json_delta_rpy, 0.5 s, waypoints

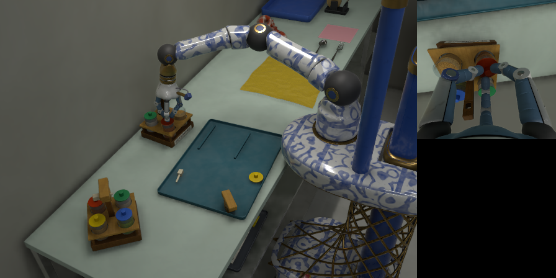R 662 140 939, 6 13 -99, 53 83 15, 17, tips 0 -15 144, 16 7 145, -16 7 145. Base. Camera -196 1207 1927, 42 -65 -63, -87 -49 -7

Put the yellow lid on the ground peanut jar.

{"arm": {"position": {"x": 0.4, "y": 0.3, "z": 2.3}, "grip": 0.22, "thumb": {"thumb_x": 0.0, "thumb_y": -8.5, "thumb_z": 2.0}, "index": {"index_x": 4.2, "index_y": 3.9, "index_z": 1.0}, "middle": {"middle_x": -4.2, "middle_y": 3.9, "middle_z": 1.0}}, "base": {"forward": 0.0, "left": 0.1, "turn_left": 0.0}}
